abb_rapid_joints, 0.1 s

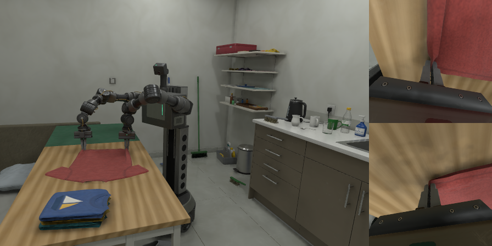R joints 101 6 -123 55 -55 28 97, 695 -117 32, 11 18 -98, -77 64 3, 3. L joints 111 7 -121 108 -56 10 58, 476 73 30, 3 -2 -100, 76 -65 3, 4. Torso joints 624. Base. Camera 1495 1455 592, -75 -63 -21, -65 76 4
T_ROB_R: MoveAbsJ [100.6,5.9,-123.3,54.6,-55.1,28.0,97.0], vmax, fine, tool0;
T_ROB_R: g_MoveTo 3.5;
T_ROB_L: MoveAbsJ [111.0,7.4,-120.9,108.2,-56.4,10.0,58.3], vmax, fine, tool0;
T_ROB_L: g_MoveTo 4.0;
Set_torso [624.3];
Set_base [0.0,0.0,0.0];

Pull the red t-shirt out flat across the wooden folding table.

T_ROB_R: MoveAbsJ [102.5,10.1,-123.9,62.6,-53.0,25.7,99.9], vmax, fine, tool0;
T_ROB_R: g_MoveTo 4.2;
T_ROB_L: MoveAbsJ [110.8,5.1,-119.4,109.5,-56.9,9.3,61.9], vmax, fine, tool0;
T_ROB_L: g_MoveTo 4.4;
Set_base [0.1,0.0,0.0];
